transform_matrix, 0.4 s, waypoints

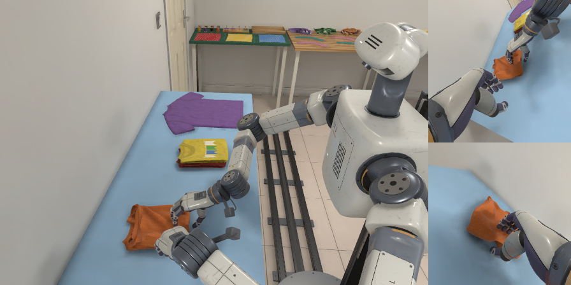R 560 10 30, 31 3 -95, 94 11 31, 49, tips 15 16 124, 21 80 126, 4 81 126, -13 80 122, -28 82 109. L 539 215 132, 7 -12 -99, -53 84 -14, 33, tips 14 -23 124, 21 -71 125, 4 -71 125, -13 -72 122, -28 -73 109. Base. Camera 424 711 816, 5 -83 -55, -100 -7 1
right matrix: -0.111 0.944 0.312 0.560 0.994 0.106 0.033 0.010 -0.002 0.313 -0.950 0.030; gripper: 0.049; thumb: 0.015 0.016 0.124; index: 0.021 0.080 0.126; middle: 0.004 0.081 0.126; ring: -0.013 0.080 0.122; little: -0.028 0.082 0.109
left matrix: -0.845 -0.529 0.074 0.539 -0.535 0.837 -0.116 0.215 -0.001 -0.137 -0.991 0.132; gripper: 0.033; thumb: 0.014 -0.023 0.124; index: 0.021 -0.071 0.125; middle: 0.004 -0.071 0.125; ring: -0.013 -0.072 0.122; little: -0.028 -0.073 0.109
base: 0.000 0.000 0.000

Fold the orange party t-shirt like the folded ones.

right matrix: -0.111 0.982 0.155 0.560 0.994 0.111 0.013 0.010 -0.004 0.155 -0.988 0.022; gripper: 0.050; thumb: 0.015 0.014 0.124; middle: 0.004 0.080 0.126; little: -0.028 0.083 0.109
left matrix: -0.843 -0.533 0.074 0.539 -0.538 0.835 -0.111 0.216 -0.003 -0.134 -0.991 0.131; gripper: 0.032; thumb: 0.015 -0.024 0.124; index: 0.021 -0.070 0.125; ring: -0.013 -0.071 0.122; little: -0.028 -0.074 0.109
base: 0.000 -0.001 0.000
